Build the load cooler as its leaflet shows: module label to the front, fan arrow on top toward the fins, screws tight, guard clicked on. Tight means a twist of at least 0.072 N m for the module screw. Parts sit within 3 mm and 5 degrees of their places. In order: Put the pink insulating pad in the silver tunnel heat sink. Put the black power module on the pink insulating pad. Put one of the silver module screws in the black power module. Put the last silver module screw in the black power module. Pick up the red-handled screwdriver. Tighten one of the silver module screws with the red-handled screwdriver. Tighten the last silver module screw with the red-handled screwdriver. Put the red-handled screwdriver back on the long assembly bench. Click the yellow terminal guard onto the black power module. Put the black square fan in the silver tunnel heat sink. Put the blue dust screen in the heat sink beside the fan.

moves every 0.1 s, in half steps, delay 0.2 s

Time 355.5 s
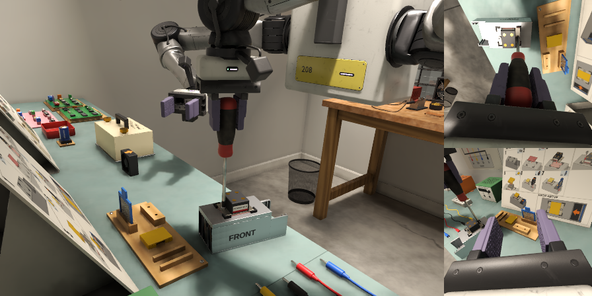C520 R473543431468505405405500532052e455507542 L502537378500600500402500479029e573470344

L500502500500608500500
L500502500500610500500
L500502500500612500500e500520493
L500504500500612500500
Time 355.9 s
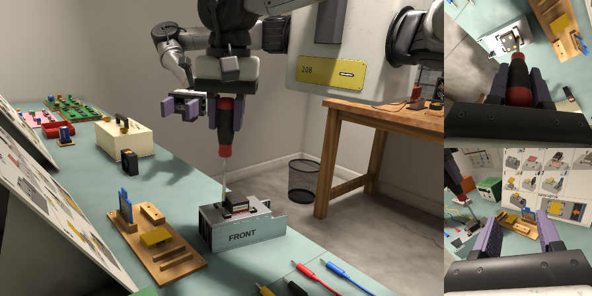C520 R473543432468505405405500532052e455507542 L502537379500600500408500539029e573474343

L500502500500610500500e501512496
L500502500500608500500
L501502498500608500500
L500502500500608500500e501514496
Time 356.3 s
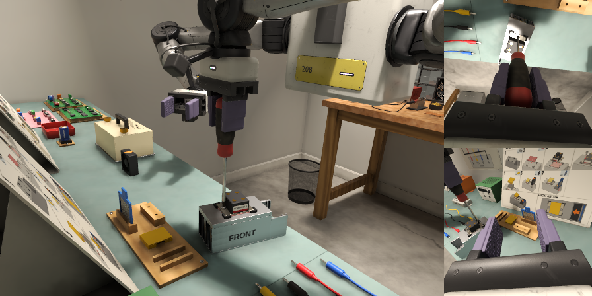C520 R473543431468505405405500532052e455507542 L502537379500600500465500594029e573477342

L498502499500610500500
L498502499500610500500e500512497
L500502500500610500500
L500502500500608500500e502510497
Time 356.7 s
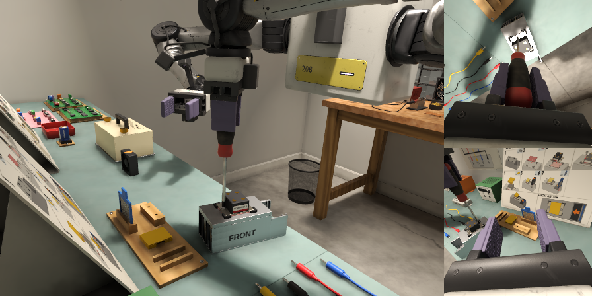C520 R473543432468505405405500532052e455507542 L502537378500600500551500586029e573480341

L500502500500608500500
L500502500500610500500
L500502500500610500500e502508497
L500502500500610500500
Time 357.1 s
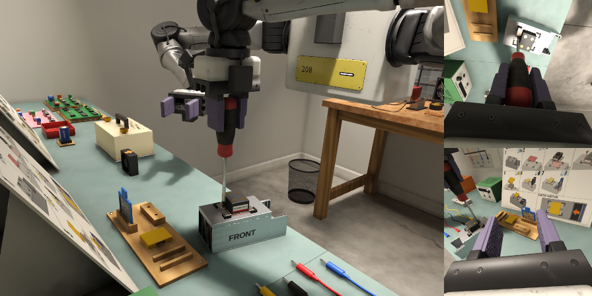C520 R473543432468505405405500532052e455507542 L502537379501600500597499523029e573483340

L500502500500608500500
L500502500502608501500e502510497
L500502500502610501500
L500502500502610501500
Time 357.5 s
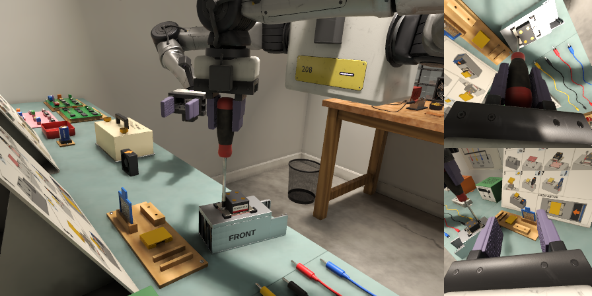C520 R473543432468505405405500532052e455507542 L502538379501600500589499455029e573484340

L500502500499608502500e501508498
L500502500499602502500
L500496500500564500500
L500490500
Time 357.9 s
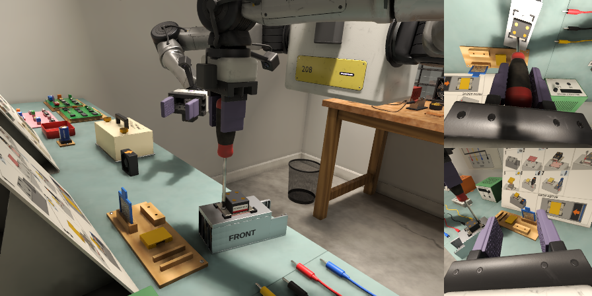C520 R473543432468505405405500532052e455507542 L502538379500600500530500405029e573486340

L500490500502488501500
L500494500502466501500
L500496500500436500500e502488501
L498498499498410499500
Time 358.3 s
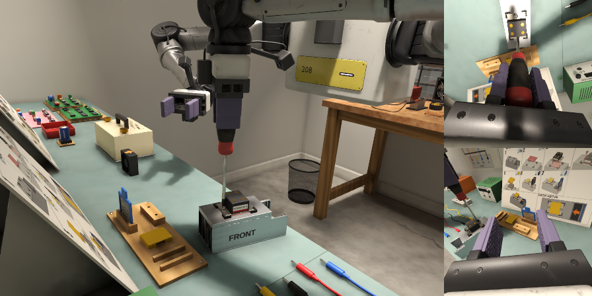C520 R473543432468505405405500532052e455507542 L502536379500600500519500402029e573486339

L498498499498396499500
L500500500500394500500e502488501
L500500500499394502500
L500500500500396500500
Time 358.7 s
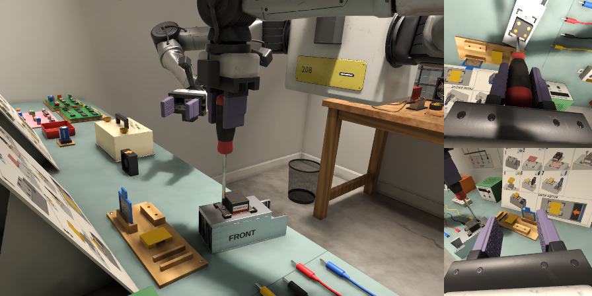C520 R473543432468505405405500532052e455507542 L502536379500600500575500434029e573484340

L500498500500394500500e500486503
L500498500500394500500
L500500500500394500500
L500500500500394500500e500488503
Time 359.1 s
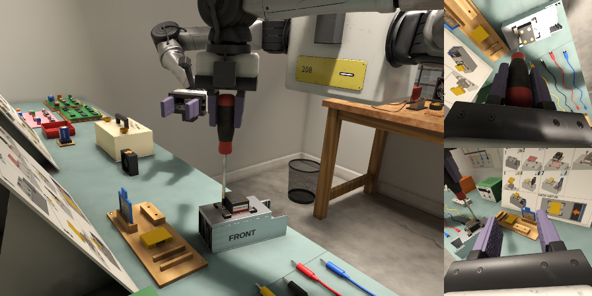C520 R473543432468505405405500532052e455507542 L502536378500600500600500505029e573481340

L500498500500394500500
L500498500500394500500
L500500500500394500500e500486503
L500500500500396500500
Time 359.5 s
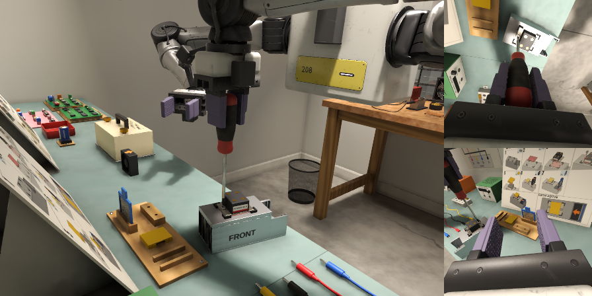C520 R473543432468505405405500532052e455507542 L502536378500600500567500574029e573479341

L498500499500394500500e498482506
L500500500500394500500
L500498500500394500500
L500498500500394500500e499484504
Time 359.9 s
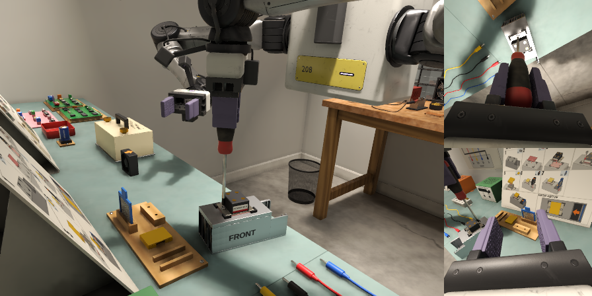C520 R473543432468505405405500532052e455507542 L502536378500600500496500600029e573476342

L501500498500394500500
L501500498500394500500e501482506
L500500500500394500500
L500498500500394500500
